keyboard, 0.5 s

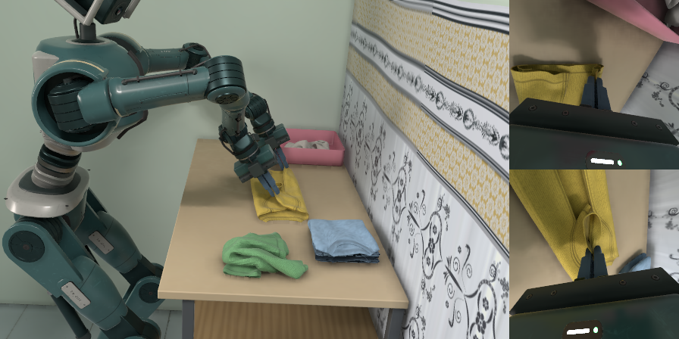R 89 596 1364, 57 82 6, 82 -57 0, 3. L 129 610 1603, 50 87 0, 87 -50 4, 2. Base. Camera 646, 2 37 93, 100 -6 0

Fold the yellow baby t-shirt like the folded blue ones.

R> a2 f6 s1 x2 L> a2 f2 w1 x2
